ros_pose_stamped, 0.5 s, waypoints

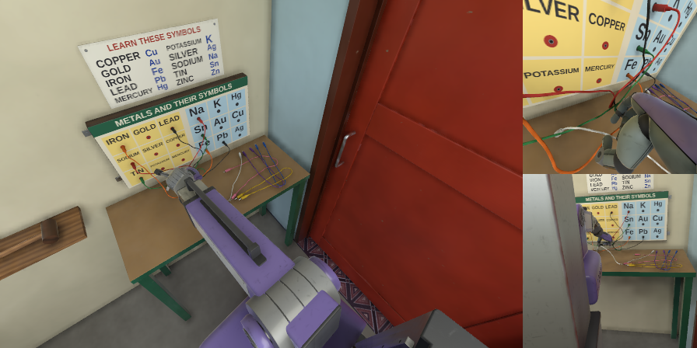R 701 -92 79, 35 20 -92, 44 -90 -2, 8, tips 17 28 104, 18 68 105, 6 36 86, -8 32 78, -18 32 70. Base. Camera 13 116 855, 48 -46 -74, -69 -72 0
pose: {position: {x: 0.7010, y: -0.0919, z: 0.0789}, orientation: {x: -0.954, y: -0.222, z: -0.194, w: 0.057}}
gripper: {position: 0.0085}
thumb: {thumb_x: 0.0174, thumb_y: 0.0285, thumb_z: 0.1043}
index: {index_x: 0.0176, index_y: 0.0676, index_z: 0.1055}
middle: {middle_x: 0.0065, middle_y: 0.0362, middle_z: 0.0864}
ring: {ring_x: -0.0084, ring_y: 0.0317, ring_z: 0.0783}
little: {little_x: -0.0185, little_y: 0.0323, little_z: 0.0702}
base: {forward: 0.0000, left: 0.0000, turn_left: 0.000}

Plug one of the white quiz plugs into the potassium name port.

pose: {position: {x: 0.7225, y: -0.0836, z: 0.0441}, orientation: {x: -0.950, y: -0.234, z: -0.199, w: 0.058}}
gripper: {position: 0.0082}
thumb: {thumb_x: 0.0172, thumb_y: 0.0285, thumb_z: 0.1044}
index: {index_x: 0.0171, index_y: 0.0672, index_z: 0.1057}
middle: {middle_x: 0.0065, middle_y: 0.0360, middle_z: 0.0856}
ring: {ring_x: -0.0084, ring_y: 0.0317, ring_z: 0.0782}
little: {little_x: -0.0183, little_y: 0.0323, little_z: 0.0703}
base: {forward: 0.0001, left: 0.0000, turn_left: 0.000}
